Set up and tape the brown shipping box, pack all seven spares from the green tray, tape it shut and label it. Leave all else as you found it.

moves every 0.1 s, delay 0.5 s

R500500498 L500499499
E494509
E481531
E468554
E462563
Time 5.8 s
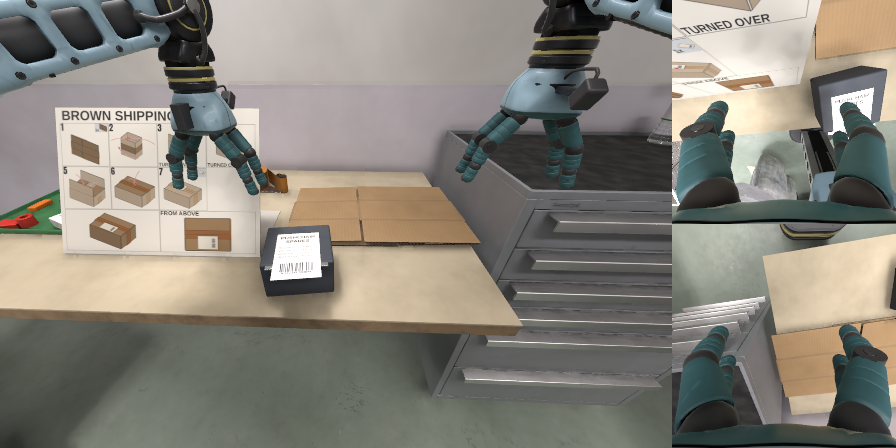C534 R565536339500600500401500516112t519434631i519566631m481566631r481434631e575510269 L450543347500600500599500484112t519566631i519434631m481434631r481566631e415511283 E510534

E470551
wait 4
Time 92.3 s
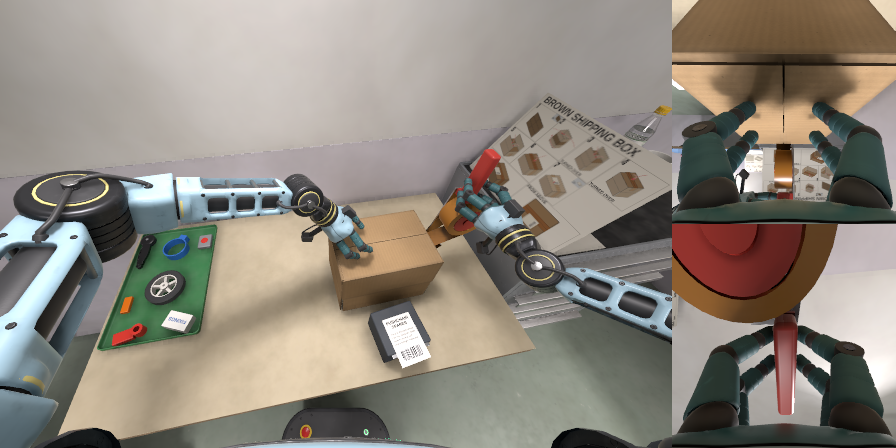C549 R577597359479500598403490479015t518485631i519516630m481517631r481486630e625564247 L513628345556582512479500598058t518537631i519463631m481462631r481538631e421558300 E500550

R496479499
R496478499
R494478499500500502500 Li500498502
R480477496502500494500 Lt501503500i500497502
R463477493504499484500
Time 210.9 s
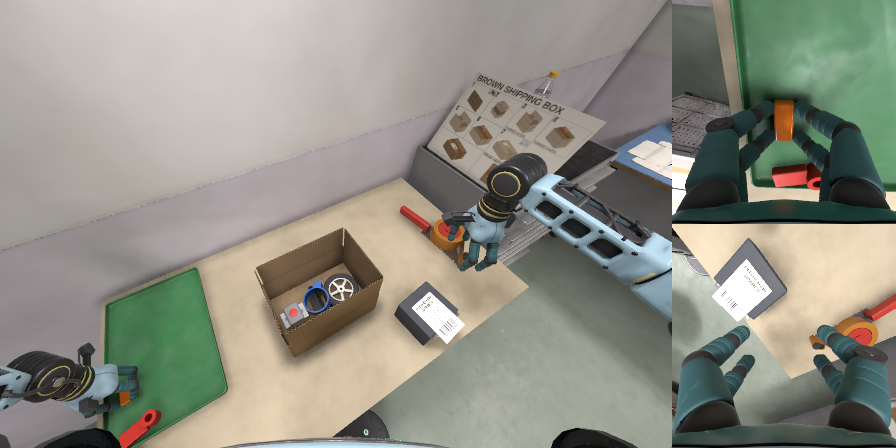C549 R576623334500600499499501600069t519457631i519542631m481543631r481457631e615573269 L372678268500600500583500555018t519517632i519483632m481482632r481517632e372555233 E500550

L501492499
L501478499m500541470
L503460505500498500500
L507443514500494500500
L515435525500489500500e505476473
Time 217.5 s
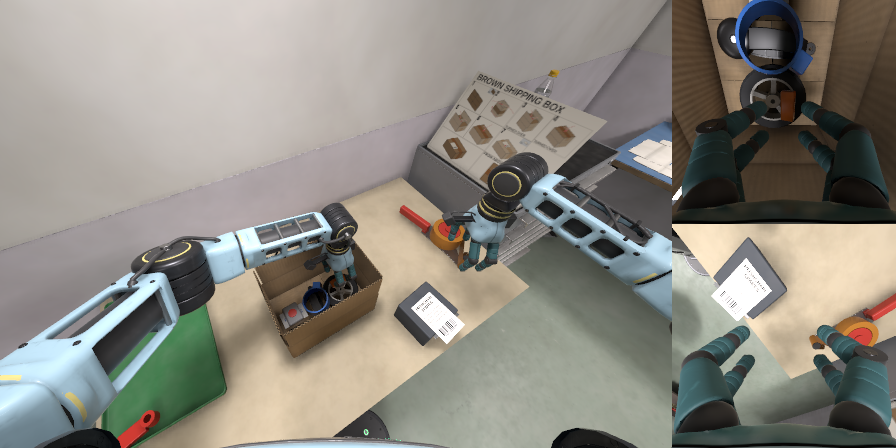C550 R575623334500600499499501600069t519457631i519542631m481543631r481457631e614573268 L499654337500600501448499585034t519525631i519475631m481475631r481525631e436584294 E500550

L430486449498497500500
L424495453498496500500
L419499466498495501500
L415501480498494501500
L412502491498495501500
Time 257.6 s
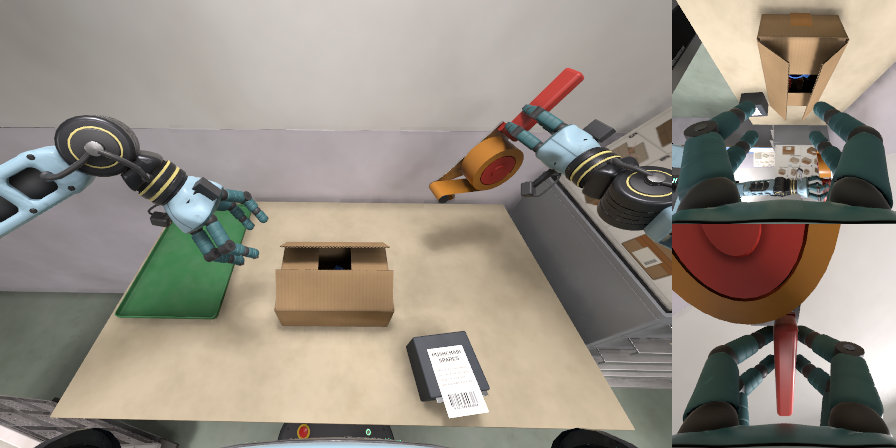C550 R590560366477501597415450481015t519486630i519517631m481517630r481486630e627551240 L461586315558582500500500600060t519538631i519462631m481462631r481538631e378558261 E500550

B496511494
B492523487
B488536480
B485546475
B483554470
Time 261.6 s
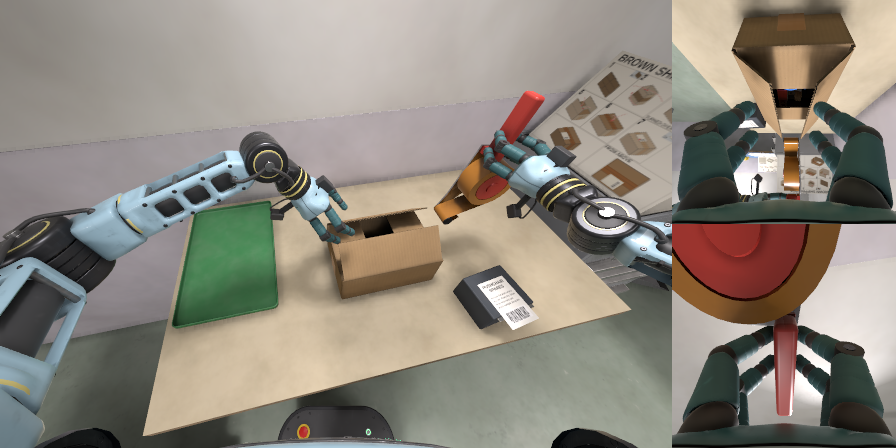C550 R581570362477500597403490478015t519486630i519517630m481516630r481485630e627552240 L503606341556582510481501598060t519538631i519462632m481462631r481538631e407570291 E500550

R492526498499500504500 L501526499i500500499
R490517498498500509500 L500519499
R489508497497500513500 Li500498500
R489502497496500514500
R490498497497500511500i500462473
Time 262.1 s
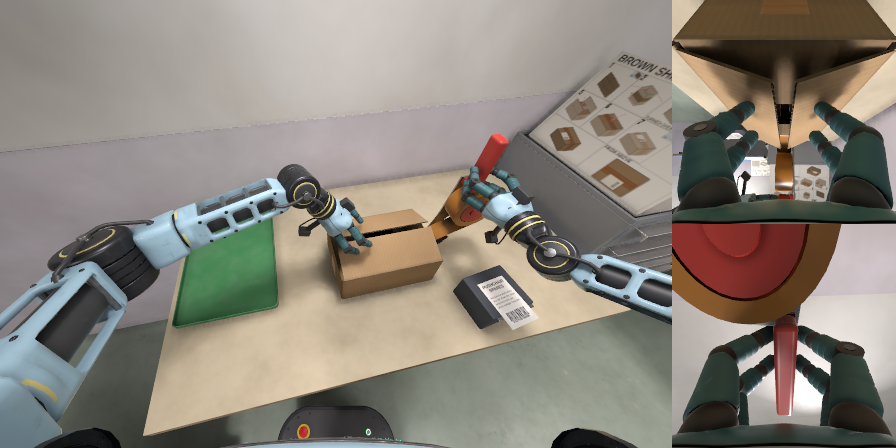C550 R578591361477500597403498477015t519486630i519517631m481516630r481485630e626558246 L512624345556582512478500598061t519539631i519462631m481462631r481538631e418577294 E500550

R493495498i500464475r500539472 Lt500502501i500498501
R494490499 Li500497501
R496484499
R496480499 Lt500503501
R496477499 L500507498i500497501
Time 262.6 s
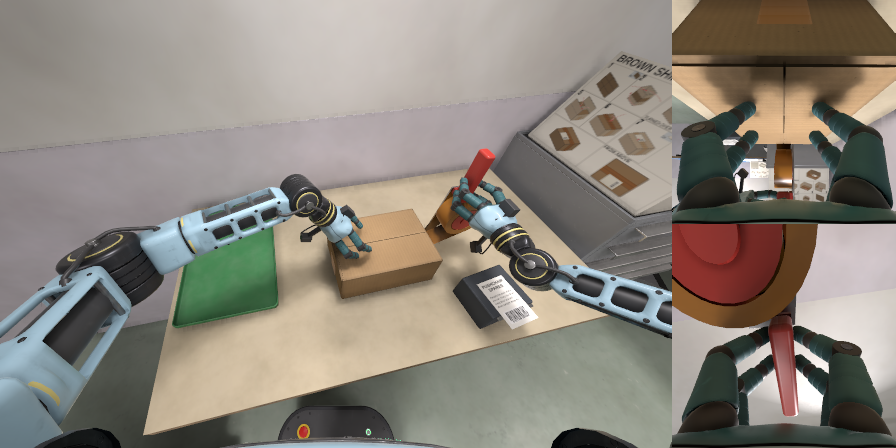C549 R575597360478500598404485478015t518482631i519513630m481517630r481486630e625562250 L512628346555582513477500597057t518537631i519463630m481462631r481538631e419580294 E500550

R490477498500499501500
R483477497501499496500 Lt500504500i500496501
R467478493503499487500
R450480490505499477500 Lt501504500
R438487486507499469500 Li500495502
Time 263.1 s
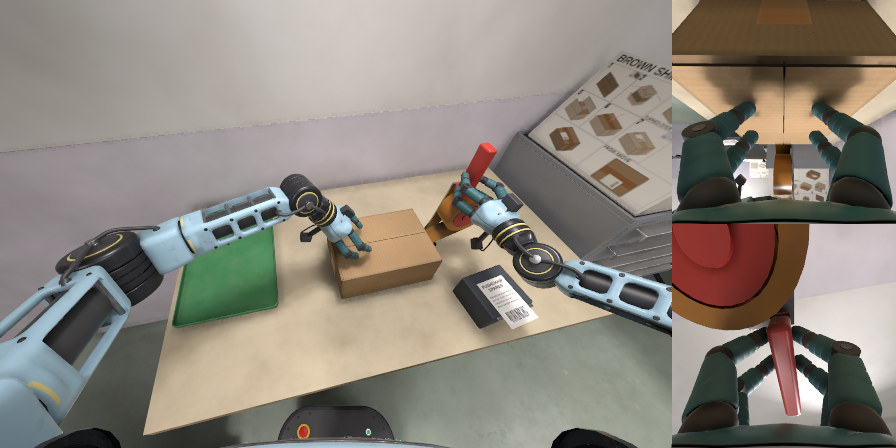C549 R574592360478500598404484478015t517482631i519513630m481518630r481487630e625561249 L512628346555582513477500597057t518537631i519463630m481462631r481538631e419579294 E500550

R432495485507499465500e488517534 Li500494502
R436503485507499467500e484518538
R444506488506499472500 Li500493501
R453506489504499480500 Li500492501
R462504491502499489500
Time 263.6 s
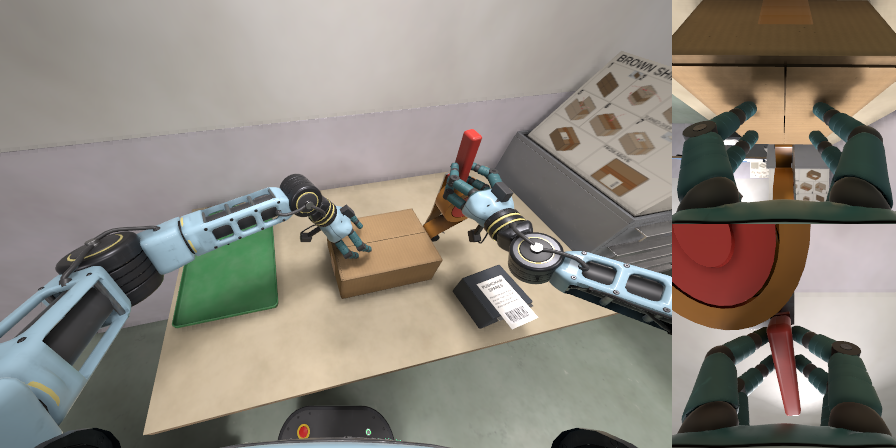C549 R563584358478500598403506478015t517482631i519513630m481518630r481486630e625560250 L512628346555582513477500597057t518538631i519464631m481462631r481538631e419580294 E500550

R469504492501500495500 L494502498501499499500t501503501i500492501
R474504494500500497500 L487494497501498498500i500491501
R478504495500500497500 L474478494502496497500i500491500
R481503495500499497500 L461460491502495495500t500499500i500502500m500504500r500496500e455485485
R483504494501499497500 L451447488502494493500t499488498i500522497m500518498r500482497e447479479
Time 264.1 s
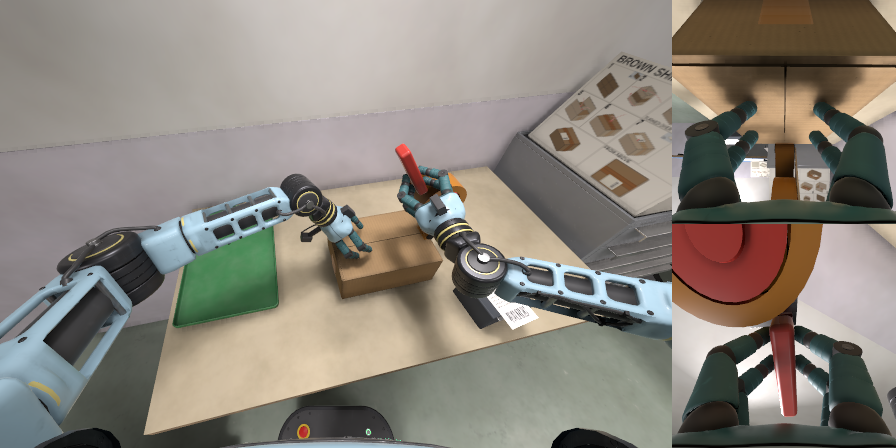C549 R540585352478500597415549481015t518484630i519515630m481517630r481486630e619568264 L512628346556582512478500597058t518538631i519464631m481462631r481538631e419580294 E500550

R485504494501500497500 L448443487502493493500t499476495i500540490m500534491r500466491
R486504495501500498500 L448442487502493493500t500500499i500500499m500495500r500505500
R487504497500500498500 L449443488502493493500t500508501m500485502
R485507496500500496500 L455441489502492492500t500513502
R480509495501500494500 L465438491503489492500
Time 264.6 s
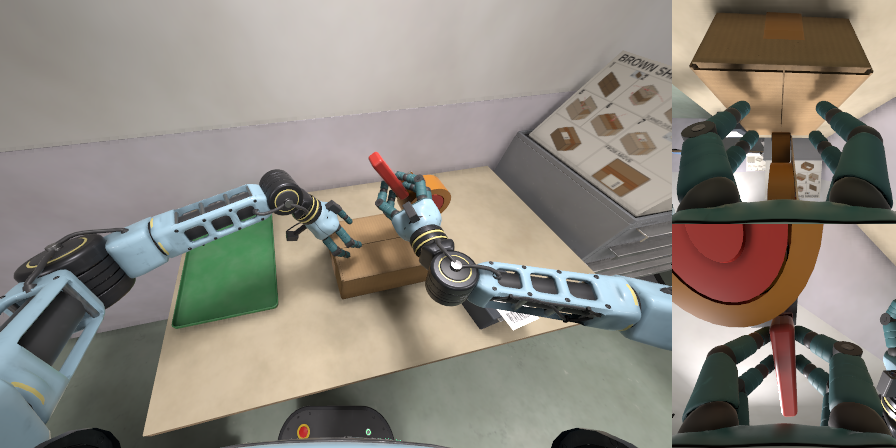C550 R530587349478500597419555481015t518484630i519515630m481517630r481486630e613573270 L503619343558579517473499596065t519540632i519458632m481464631r481536631e410577290 E500550

R474514493502500492500 L480433494504485491500m500496500r500504500
R468518492502500489500e472516520 L495428497505481491500
R464521491502500488500e468517521 L505425500505479490500
R462522490502499487500e465517520 L510425501506478490500
R460519490502499490500e462518518 L523447504503480493500
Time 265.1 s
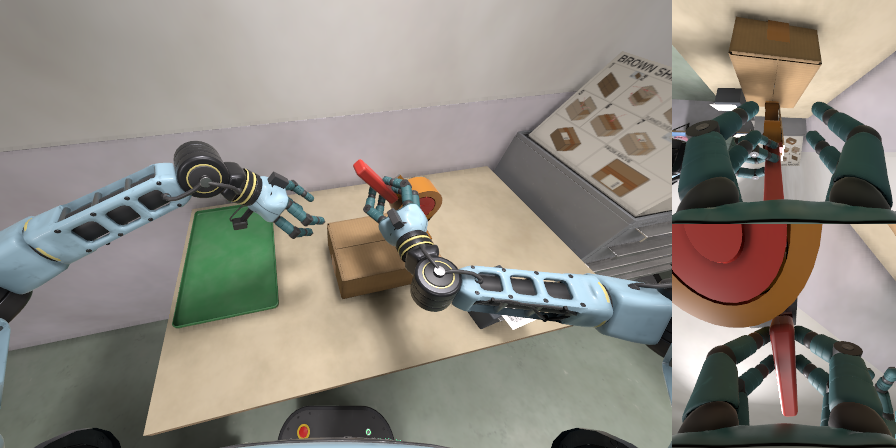C550 R524589348478500597423561482015t518484631i519515630m481517630r481486630e610576275 L482594339564572528461499592056t519537631i519465631m481464631r481536631e389568277 E500550

R458515489501500493500e460518517 L541478508500483498500
R456512489501500496500 L557505512496485503500
R455511489500500497500i499464476m499457469r499538473 L564518514494486505500
R455510489500499497500 L566522514494487506500e569493545
R455509488500499497500 L566522513494487506500e572491537
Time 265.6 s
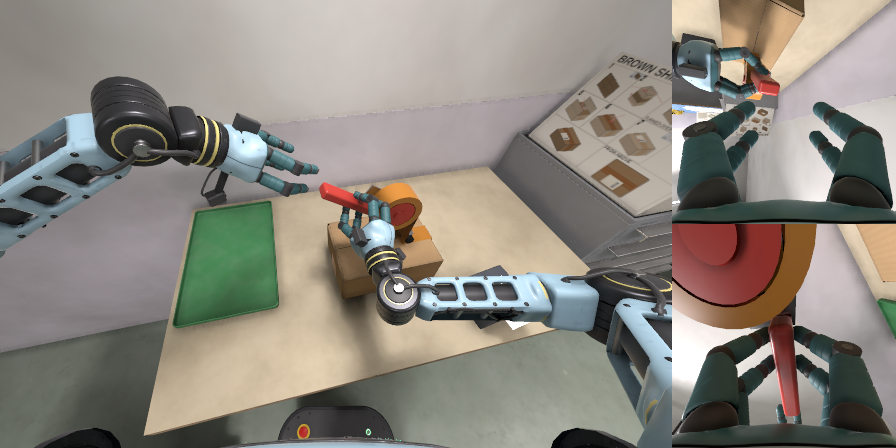C549 R510596345478500597437576486015t518483631i519514630m481518630r481487630e598583283 L481564339561560551436499577059t518538631i519462631m481462631r481538631e385559274 E500550

R456508488500499498500 L557529511493488506500
R458507488 L546539509492489506500
R461505489499499501500 L532551507489490507500
R463504490499500501500 L521560505488491508500
R464503491 L515565505486492508500
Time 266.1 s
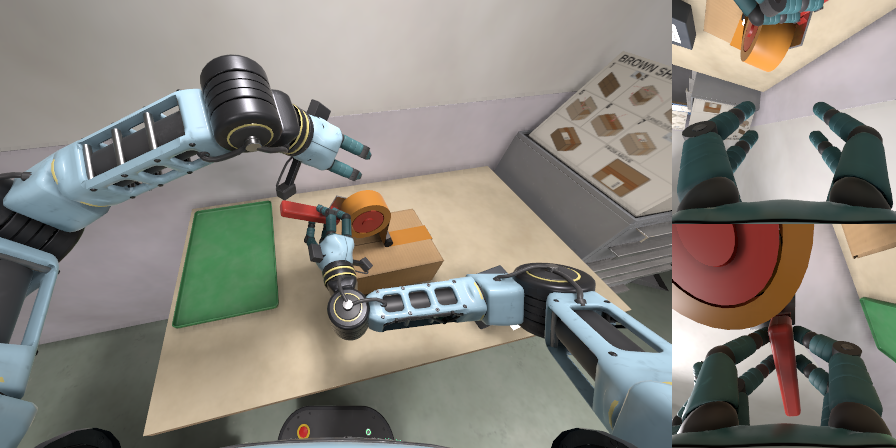C550 R490601341478500598446584488015t517483631i519514630m481518630r481487630e580590289 L504566345546567559421501561059t518538631i519462631m481462631r481538631e406555293 E500550

R464503491499499502500 L513567504486492508500
R473502493t502530484i499464476m499457468r499537473 L509552503489494506500
R485501495i499464476m499457468r499537473 L505531500
Ri499465476m499457468r499537473
Ri499465477m499457469r499537473
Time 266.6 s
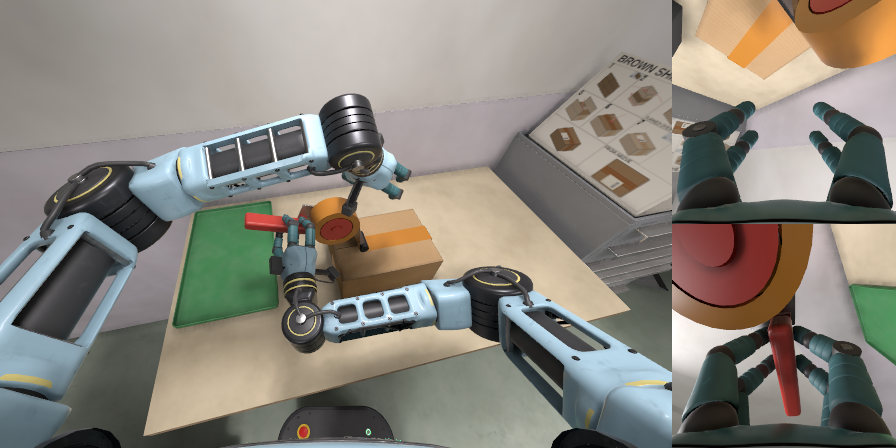C550 R473604336478500598451586489015t517483631i519514630m481518630r481487630e562594290 L521586349529579554412500548059t518538631i519462631m481462631r481538631e430556302 E500550

Ri499465477m499457469r499537473
Ri499465477m499457469r499537473
Ri499465476m499457468r499537473
Ri498465476m499457468r499537473
Ri498465477m499457468r499537473 L501500500
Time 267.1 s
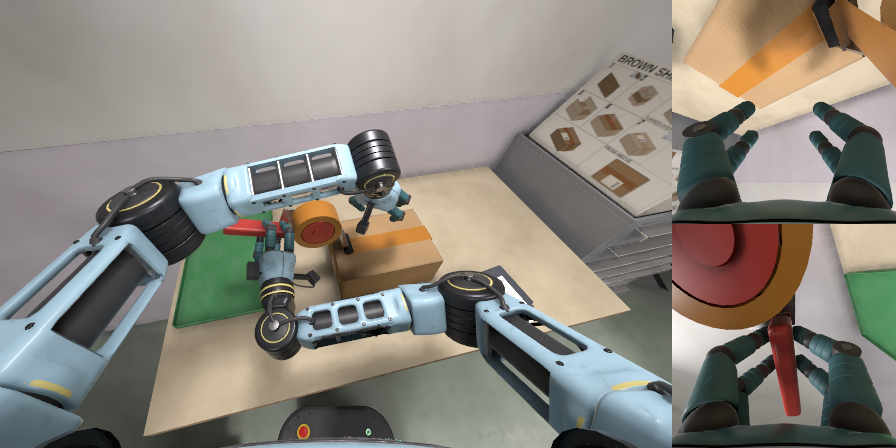C550 R464605334477500597452587489015t518483631i519514630m481518630r481487630e552595288 L524602350521587545409500542059t518538631i519462631m481462631r481538631e440562302 E500550

Ri498465477m499457468r499537473
Ri498465477m499457468r498537473
Ri498465477m499457468r498537473
Ri498465477m499457468r498537473
Ri498465477m499457468r498537473
Ri498465477m499457468r498537473
R498501499i498465477m498457468r498537473 L502506499498499501500
R488501497499501503500i498465477m498457468r498537473 L505525501494497503500
R481502495i498465477m498457468r498537473e480500497 L507543502491496504500
R482501495499500503500i498465477m498457468r498537473 L506550502492496504500
R489501497i498465477m498457468r498537473 L503547501494498503500
R494500498i498465477m498457468r498537473 L501544500495499502500
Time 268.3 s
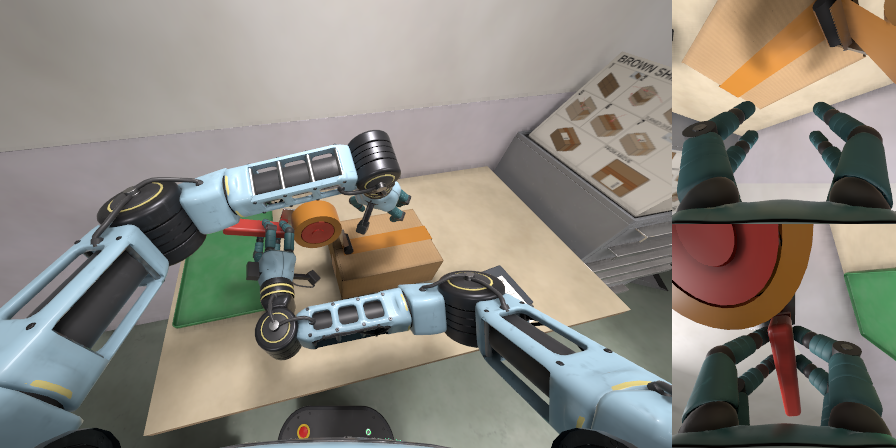C550 R464605334477500597452587489015t518483631i519514630m481518630r481487630e552595288 L524602351521587545409500542059t518538631i519462631m481462631r481538631e440563302 E500550

R495500498i498465477m498457468r498537473 L501540499495500502500
R494500498499500502500i498465477m498457468r498537473 L500533500496500502500
R492500497500500501500i498465477m498457468r498537473 L500523499
R488500497500500498500i498465477m498457468r498537473 L500512499499500500500
R486502497500500497500i498464477m498457468r498538473
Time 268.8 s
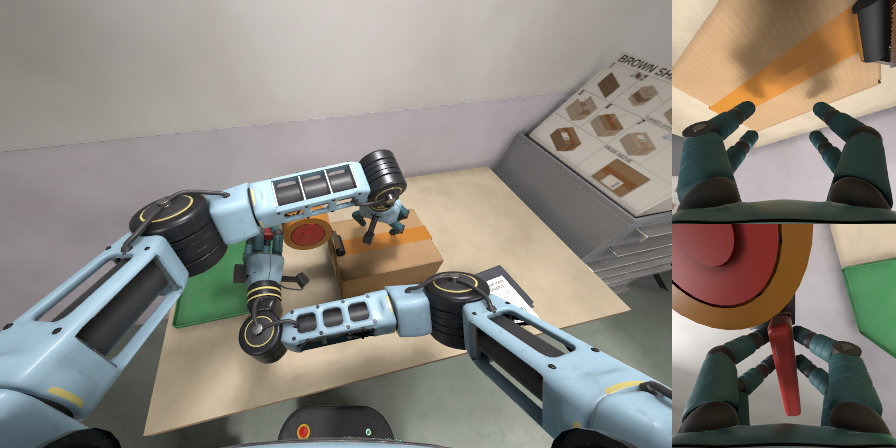C550 R459605333478500597453588489015t518483631i519514630m481518630r481487630e546595287 L526618351515592537407500538059t518538631i519462631m481462631r481538631e447568301 E500550

R486506498500500497500i498462475m498458469r498539472
R488509498t500525486i498458472m498458468r498540471
R492511498i498458472m498458468r498540471 Lt501500501i500499501
R496512498i498458472m498458468r498540471
R501512500501499497500i498458472m498458468r498540471
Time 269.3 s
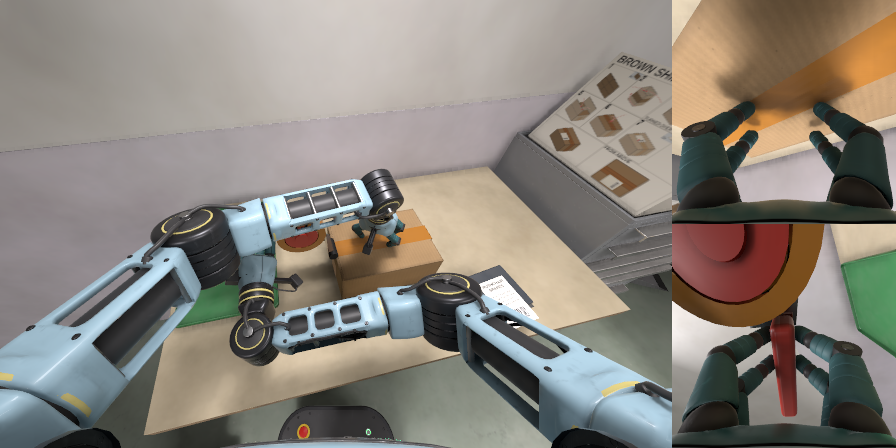C549 R455605332478500597455589490015t519485630i519516630m481517630r481486630e543595287 L526629352513594532407500537059t518538631i519462630m481462631r481538631e451572300 E500550

R504510501501499495500i498458472m498458468r498540471 Lt502500501i500499502
R506506501502500491500i498458472m498458468r498540471
R505502501502500488500i498458472m498458468r498540471
R505499501503500486500i498458472m498458468r498540471 Li500498501
R504498501503500486500i498458472m499458469r498540471 L499510499t502499500i500498501
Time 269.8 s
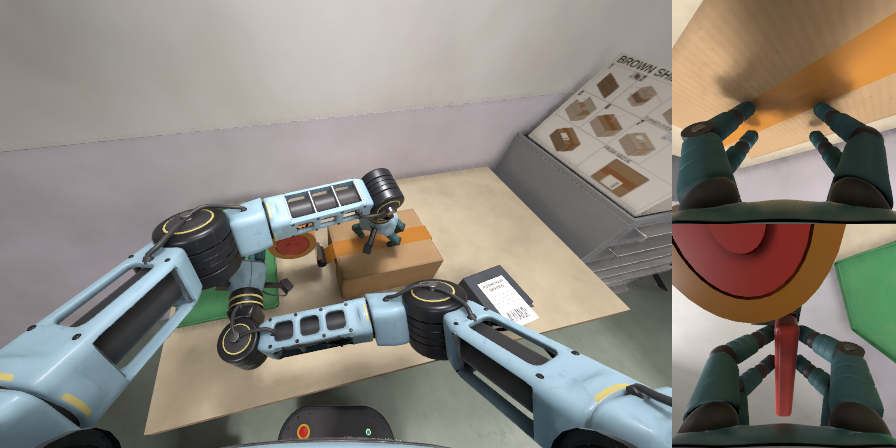C549 R450609331478500597456589490015t519487630i519518631m481517630r481486630e537596284 L526629352513594532407500537060t518538631i519462630m481462631r481538631e452572300 E500550

R504497501503500488500i498458472m499458469r498540471
R503497500502500491500t500525487i498458472m499459469r498540471 Li500498501
Ri498457472m499459469r499540471 L500510499
R503500501501501496500i499456472m499459469r499541471
R503506501i499456471m499459469r499541471
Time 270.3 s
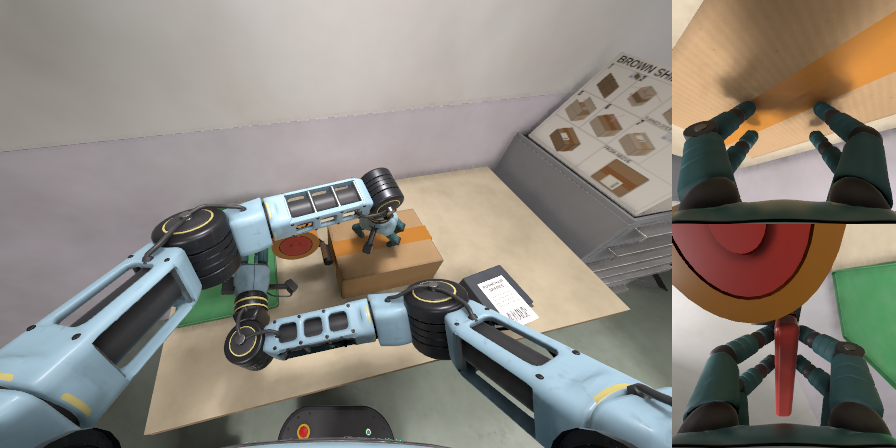C549 R452612332477500597467594492015t519487630i519518631m481517630r481486630e539596285 L526629352513594532408500538059t518538631i519463631m481462631r481538631e452572300 E500550

R503512501i499456471m499459469r499541471 Lt502501501
R504516501501500497500i499456471m499459469r499541471
R504516501i499456471m499459469r499541471
R504515501t499523488i499456471m499459469r499541471
R504513501
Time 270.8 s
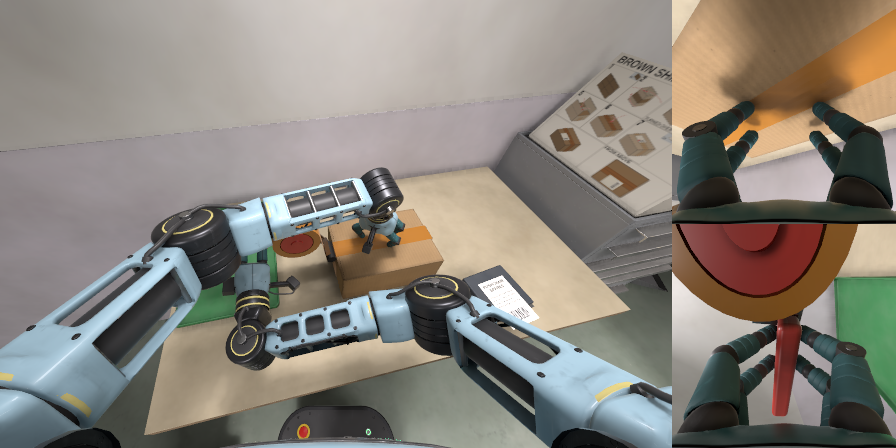C549 R452612332477500597477597494015t520488629i519519631m481516630r481485630e539595286 L526629352513594532408500538059t518537631i519461631m481462631r481538631e452572300 E500550

R504509501 Lt502502501
R501504501500501499500
R494497499498501505500 Li500500501
R489493498497500510500 L500510499
R489493497498500509500
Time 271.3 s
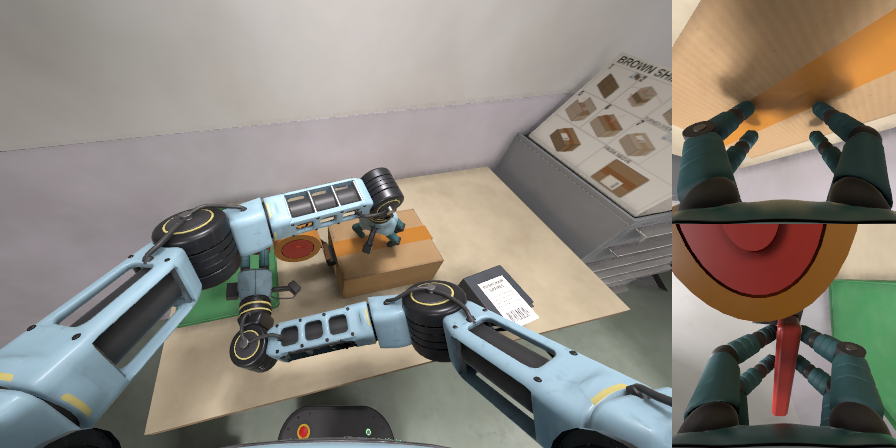C549 R452617332477500597477597495015t520488630i519519631m481516630r481485630e538596284 L526629352513594532408500538059t519537631i519462631m481462631r481538631e452572300 E500550

hold
Li500498500
hold
Lt501501500
hold
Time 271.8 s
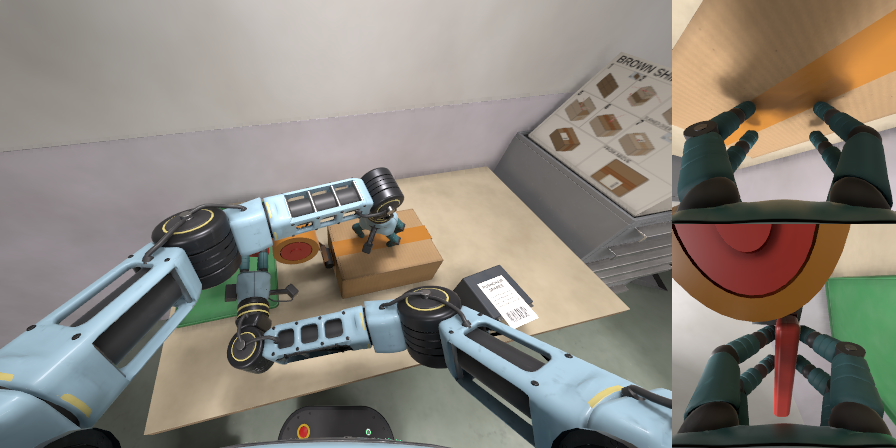C549 R450619332478500597470595493015t519487630i519519631m481516630r481485630e536597282 L526629352513594532408500538059t519538632i519463631m481462631r481538631e452572300 E500550

Li500498501
hold
R501500500i499456470m499459469r499541470 Li500498501
hold
hold
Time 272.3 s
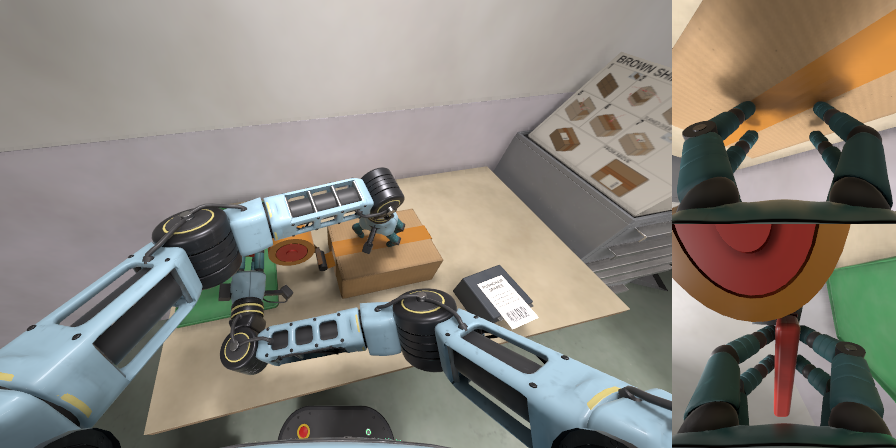C549 R448618331478500597466594492015t519487630i519519631m481516630r481485630e534597281 L526629352513594532408500538060t519538631i519462631m481462631r481538631e452572300 E500550

hold
R502486501500500502500 L497488498503499499500
R504473501499500505500e507492511 L493465497506500498500
R505464501499500506500 L491442496509501496500t501500500
R505463499499500505500 L489430494511502495500t499499500i500501500e467472508
R504468498 L488424492513505493500
R505473499501500500500 L486421492515507492500
R505477500502500497500 L485419492516509491500
R506478501502500496500 L483420492517510491500
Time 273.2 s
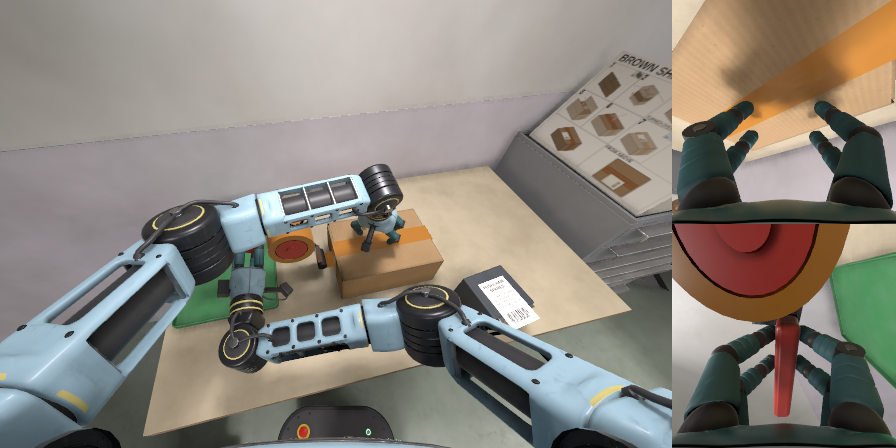C550 R449613331477501597462592491015t519487630i519519631m481516630r481485630e535596281 L525623351514593535407499538062t520539631i519460631m481462631r481538631e449571299 E500550

R511481501502500496500 L477424490517511491500
R518485503 L467431488515512492500
R530490505501501496500 L452442485513513492500
R540494508501501496500 L439452483510514493500e427497468
R546497509502500496500e545495511 L431458482509515493500e423499456
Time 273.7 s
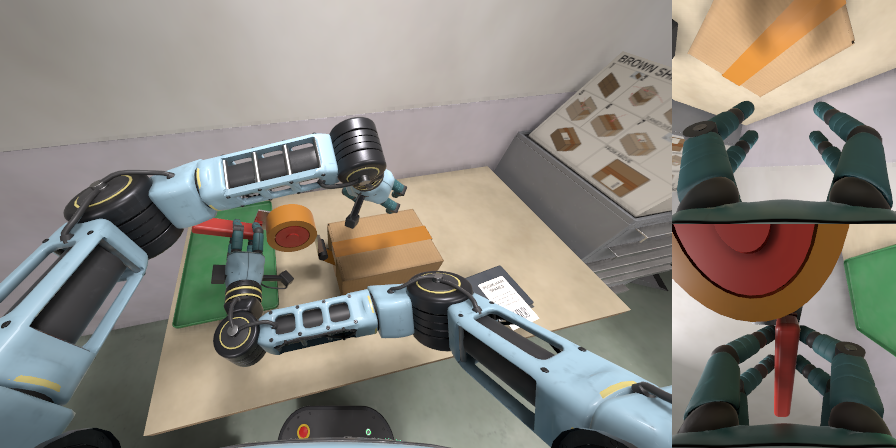C550 R451601331477500597460591490015t519487630i519518631m481516630r481485630e539593286 L519590349528581551411501546061t519538631i519461631m481462631r481538631e433560302 E500550

R549497510502500497500e548493509 L428463481508516494500
R554491511501500501500e554490505 L429475481505517497500
R561483512499501505500e560488501 L431490482502519500500
R568474514498501511500e567485496 L433506483498520504500
R572468515497501515500e571481490 L435517484496521507500
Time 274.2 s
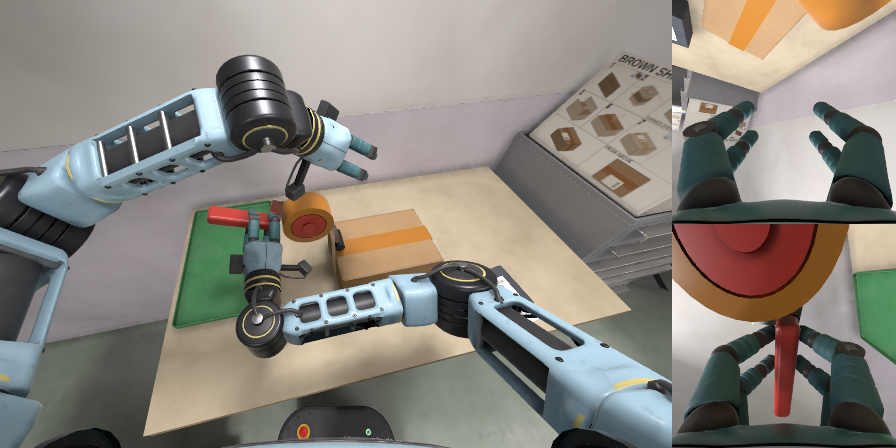C550 R462596333477501597464593491015t519487630i519518631m481516630r481485630e548591290 L501564344547565559421501562061t518538631i519461631m481462631r481538631e410554295 E500550

R574464516497501517500e573478482 L435523484495522509500
R575463516497501518500e571474475 L439524484494521509500
R574462515496501521500e569472467 L454519482495518509500
R573460515496501525500e564470461 L472513480496514508500
R573459514495501527500e558467455 L486509478497510508500
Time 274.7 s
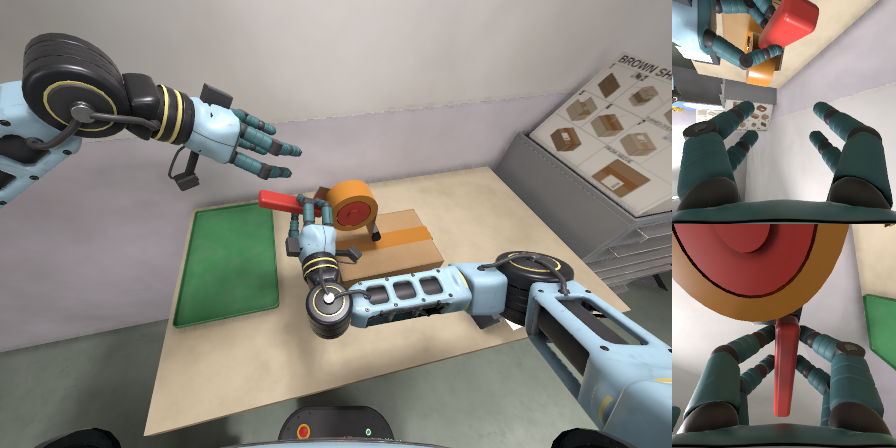C550 R487590339477501597457590489015t519487630i519518631m481516630r481485630e573587292 L471558336563562547440499580061t518538631i519461631m481462631r481538631e383555271 E500550

R573459514495501528500e552465450 L493508478497509508500
R573459514495501528500e546461446 L495507478497508508500
R572459514495501528500 L495507478497508508500
R572459514494501528500 L495507478498507508500
R567461513495501527500 L495507479498507507500
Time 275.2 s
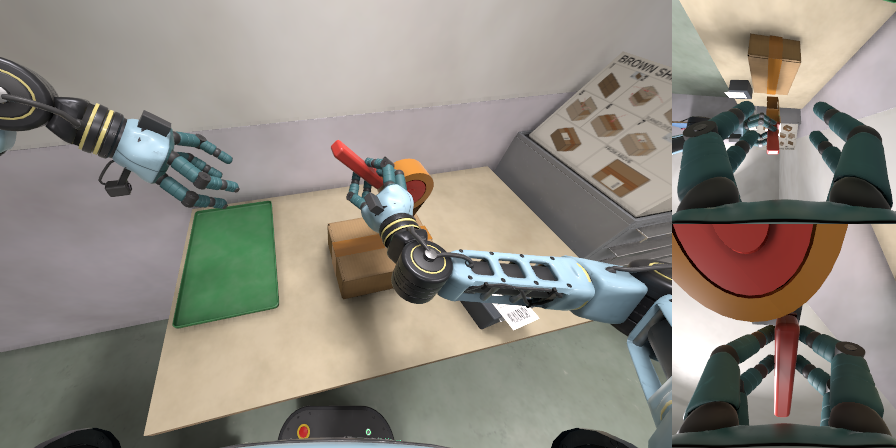C550 R518574347477501597431570483015t519487630i519518631m481516630r481485630e604577281 L451567329564572526463500593061t518538631i519461631m481462631r481538631e376555256 E500550

R547471508497500519500 L496505485498505505500
R524484503
Rt499525486i500458470m500459470
R501498500500501500500 L499500499
hold
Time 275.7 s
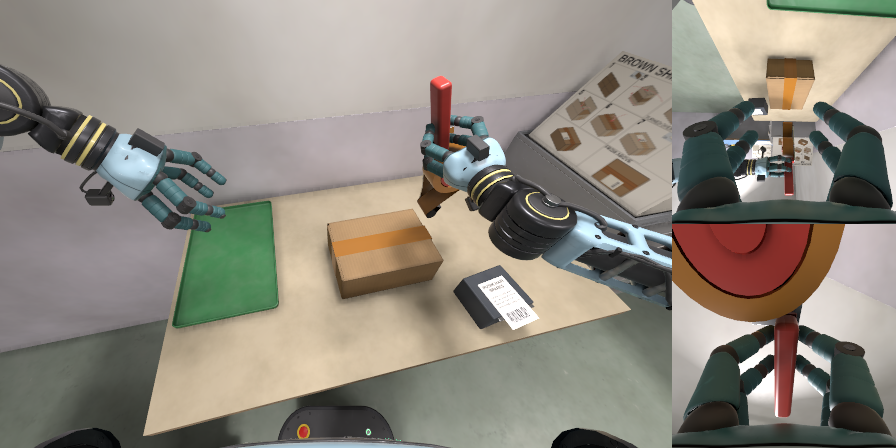C550 R549557354478501597408532479015t519487631i519518631m481516630r481485630e623560258 L448570320558580516474499597061t518538631i519461631m481462631r481538631e374554253 E500550

hold
hold
hold
hold
R499499498 L499499498
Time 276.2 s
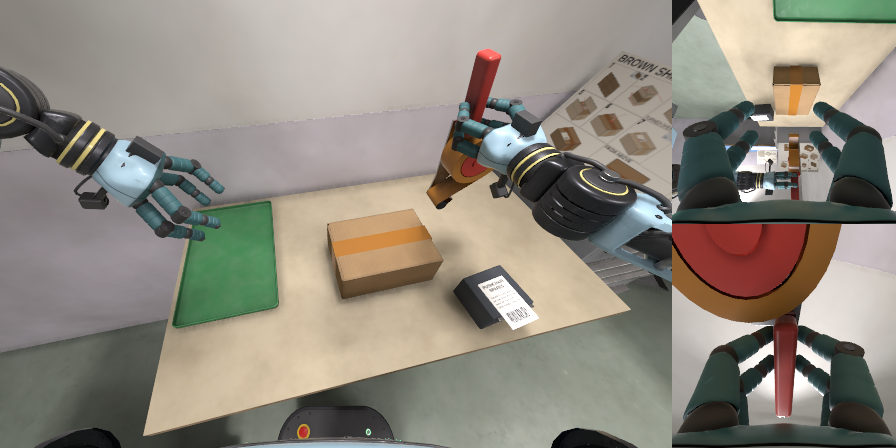C550 R558552356478500597404520478015t519486631i519517631m481516630r481485630e626555249 L447572318556582513477500597061t518538631i519461631m481462631r481538631e374553252 E500550

hold
R500499497
hold
R500499498
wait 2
B504498505
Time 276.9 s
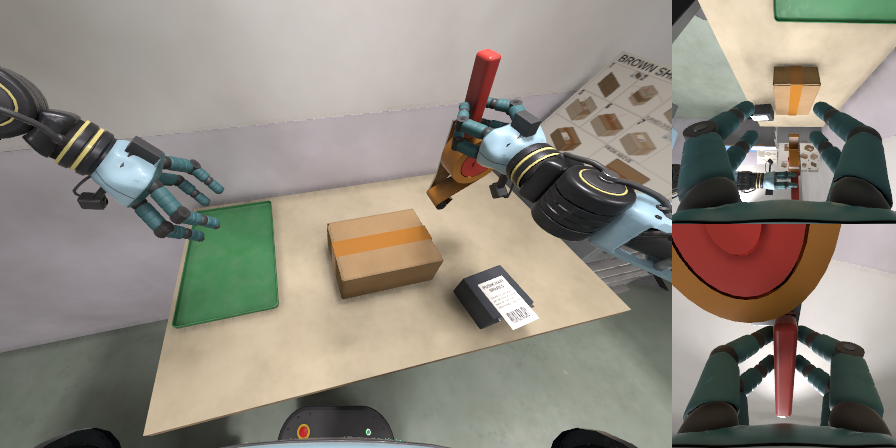C550 R558552356478500598404520478015t519486631i519517631m481516630r481485630e626555249 L447571317556582513477500597061t518538631i519461631m481462631r481538631e374553252 E500550

B514493518
L501500500 B527486535
B538481548
B543479554
B541480552
B533484542
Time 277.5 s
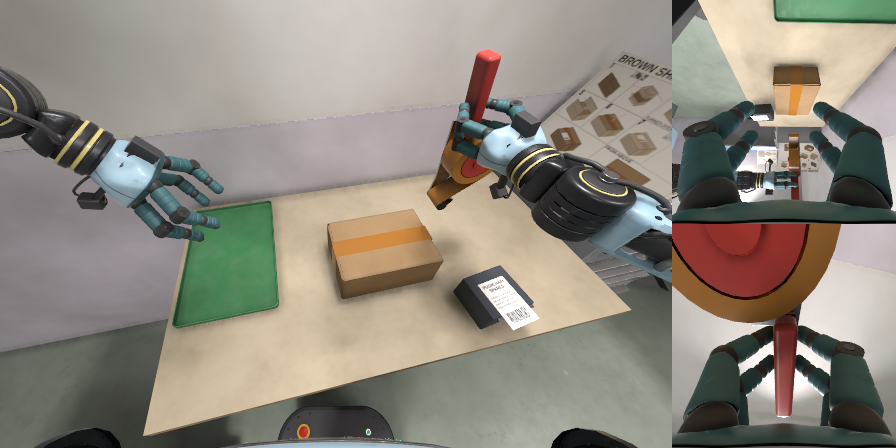C549 R558552356478500598404520478015t519486631i519517631m481516630r481485630e626555250 L447571317556582513477500597061t518538631i519461631m481462631r481538631e374553253 E500550

B520491525
hold
hold
hold
hold
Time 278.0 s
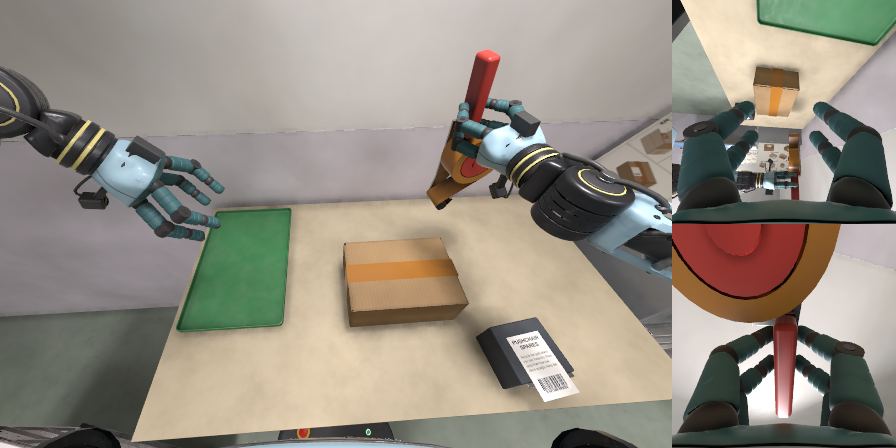C550 R558553356478500598404519478015t519486631i519517631m481516630r481485630e625555248 L447572317556582512477501597061t518538631i519461631m481462631r481538631e373553251 E500550

hold
hold
Rt500526486m500460471
hold
hold
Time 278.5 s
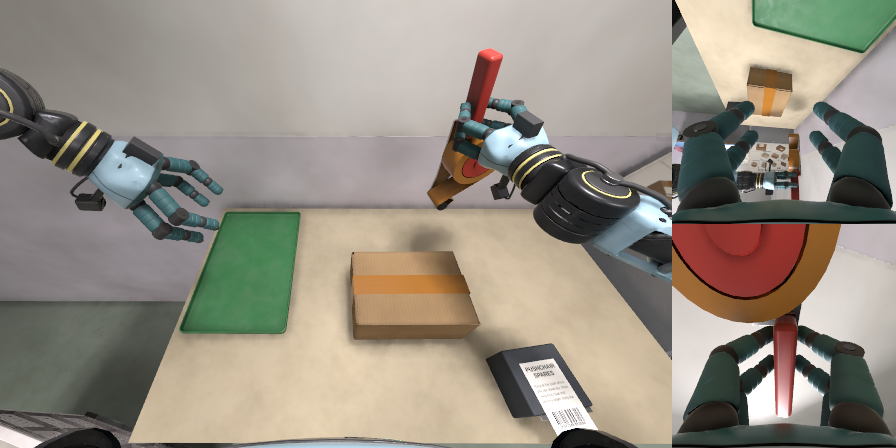C549 R558551355478499598404520479015t519486631i519517631m481516630r481485630e626555250 L447571317556582513477500597061t518538631i519461631m481462631r481538631e375553253 E500550

hold
hold
R493513501492493490500
R485527501485486481500
R479535500480480474500
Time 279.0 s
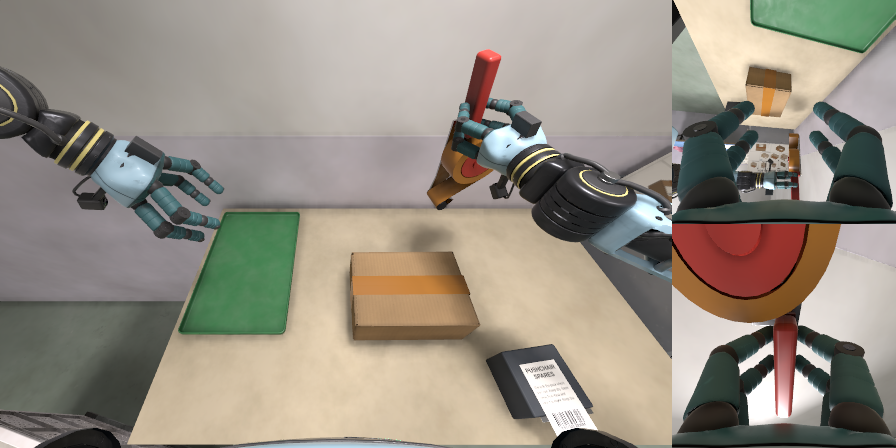C550 R558552356478500598404520478015t519486631i519517631m481516630r481485630e626555249 L447571317556582513477500597061t518538631i519461631m481462631r481538631e374553252 E500550

R477537500478478473500
R476537501478477473500
R475538501477477472500
R474538501477476472500
R473535500477476471500
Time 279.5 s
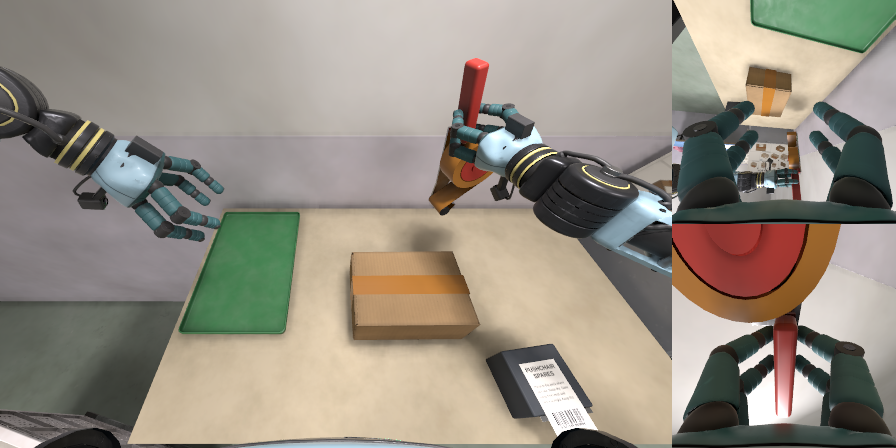C550 R556556356472510596408527471015t519486631i519517631m481516630r481485630e626555250 L447571317556582513477500597061t518538631i519461631m481462631r481538631e374553252 E500550

R473526500477476471500
R474517501477477471500
R474514502477477472500
R474519502477478472500
R473536502478478471500e441491551
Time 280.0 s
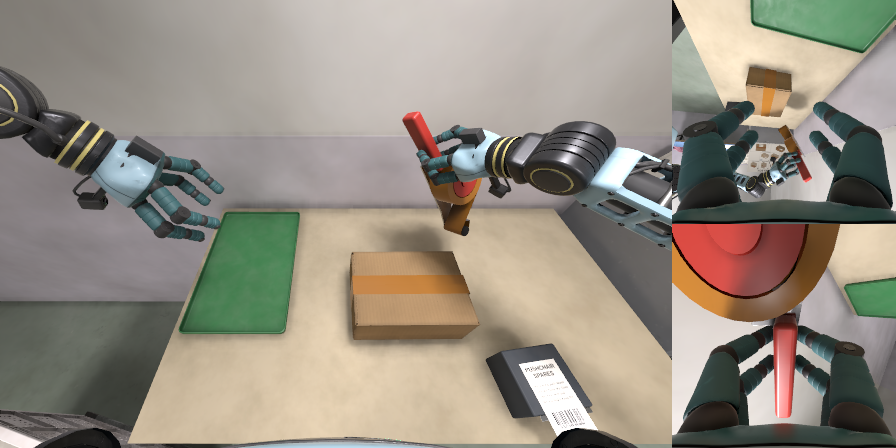C550 R546575357457553573438542433015t519486631i519517631m481516630r481485630e622555262 L447571317556582513477500597061t518538631i519461631m481462631r481538631e374553252 E500550

R474553502478478471500e434498546
R476565502480480473500e433507537
R480568501483483476500e434515529
R487566500490489484500e452521517
R494564499496495491500e471525507
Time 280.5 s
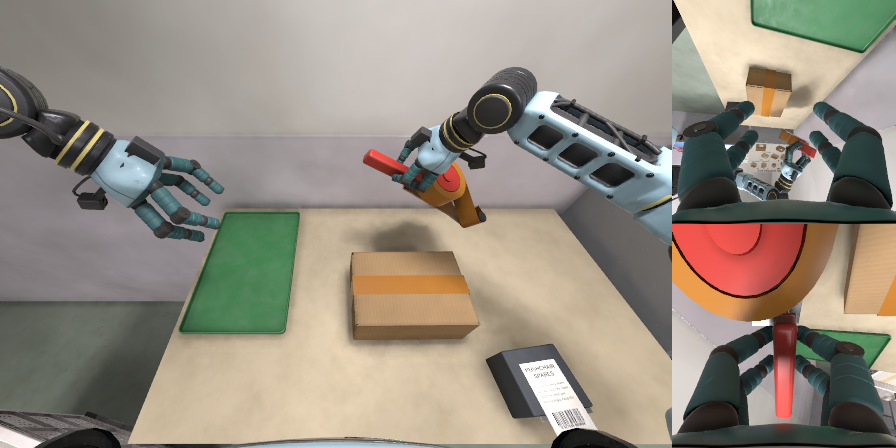C550 R535586358468589534483529406015t519486631i519517631m481516630r481485630e605553286 L447571317556582513477500597061t518538631i519461631m481462631r481538631e374553252 E500550

R500562498e486525501
R503562498
R503561499
R502560499
R501549499
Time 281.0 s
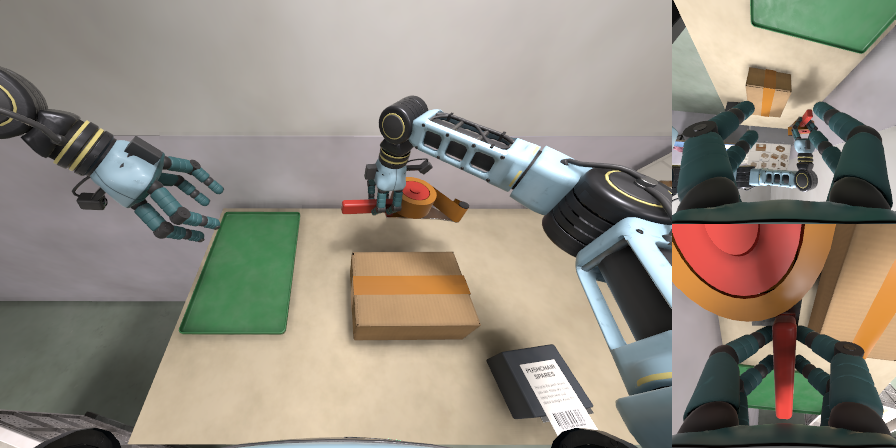C550 R526613358497600500517501401015t519486631i519517631m481516630r481485630e579557300 L447571317556582513477500597061t518538631i519461631m481462631r481538631e375553251 E500550

R502537499
R502526499
R502520499
R502512499
hold
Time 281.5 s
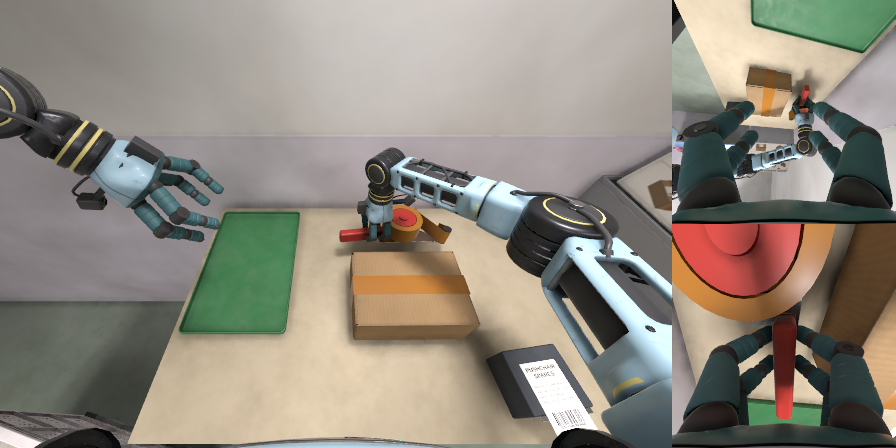C550 R525639358499600498518499402015t519486631i519517630m481516630r481485630e573568300 L447571317556582513477500597061t518538631i519461631m481462631r481538631e374553252 E500550

hold
hold
hold
R502500499
R501498499500500500500
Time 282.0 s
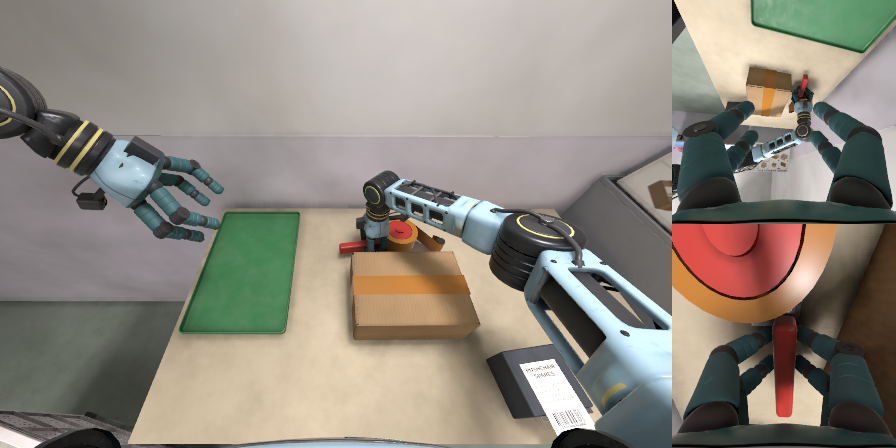C550 R525652358500600499518499402015t519486631i519517630m481516630r481485630e569574299 L447571317556582513477500597061t518538631i519461631m481462631r481538631e374553252 E500550

hold
hold
hold
R501498499500500500500t500527485i500459471m500460472
hold
hold
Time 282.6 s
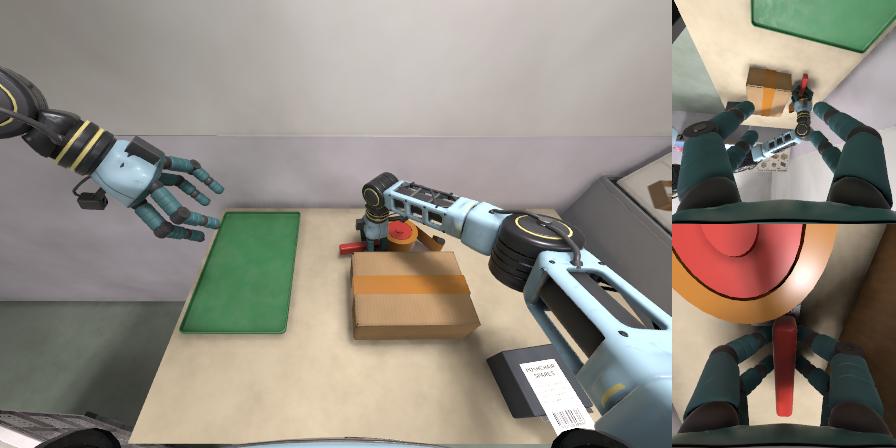C550 R525652358501600500518500402015t519486631i519517630m481516630r481485630e569574299 L447571317556582513477500597061t518538631i519461631m481462631r481538631e375553252 E500550

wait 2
R501500498t500514494i500476489m500477489r500524488
Rt500499500i500499500m500501500r500501500
Rt500498500i500502500m500502500r500498500
R501499499t500496500i500504500m500504500r500496500
Rt500490500i500508500m500508500r500491500
Rt500490500i500509500m500510501r500491500
Rt500493500i500505500m500506501r500493500
Rt500498500m500501501r500497500
